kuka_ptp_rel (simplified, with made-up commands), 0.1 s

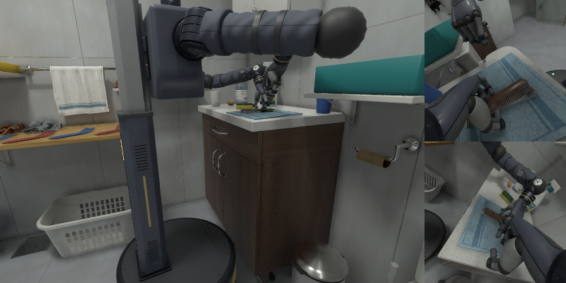R joints 73 59 -69 128 92 -64 -8, 399 -119 953, 0 0 -100, 27 96 0, 14, tips 17 26 106, 17 67 108, 6 43 74, -10 40 66, -21 39 59. L joints 64 30 -66 92 99 -77 -36, 466 34 876, -20 1 -98, 8 100 0, 21, tips 18 -22 106, 17 -72 108, 6 -44 65, -10 -42 58, -22 -41 52. Torso joints 639. Base. Camera -173 -810 1000, 40 88 -26, 91 -42 -3

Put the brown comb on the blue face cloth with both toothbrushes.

L: PTP_REL {A1 0.00, A2 0.02, A3 0.01, A4 0.05, A5 0.00, A6 0.00, A7 0.02}
L: GRIP(6.3)
